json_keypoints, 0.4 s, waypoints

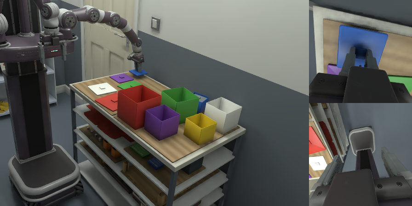R 349 -19 1138, 0 0 -100, 0 -100 0, 94. L 64 756 841, 0 16 -99, 100 0 0, 25. Base. Camera 1606 -545 1619, -63 62 -46, 66 74 9
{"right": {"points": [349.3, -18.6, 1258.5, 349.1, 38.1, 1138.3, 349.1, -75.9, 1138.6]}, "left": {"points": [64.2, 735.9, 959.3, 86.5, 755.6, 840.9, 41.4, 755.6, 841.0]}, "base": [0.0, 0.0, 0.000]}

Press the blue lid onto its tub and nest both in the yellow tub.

{"right": {"points": [349.1, -18.8, 1258.6, 348.9, 37.9, 1138.4, 348.9, -76.1, 1138.7]}, "left": {"points": [64.3, 735.1, 1042.8, 74.1, 754.0, 924.3, 54.1, 754.0, 924.3]}, "base": [0.1, 0.0, 0.000]}
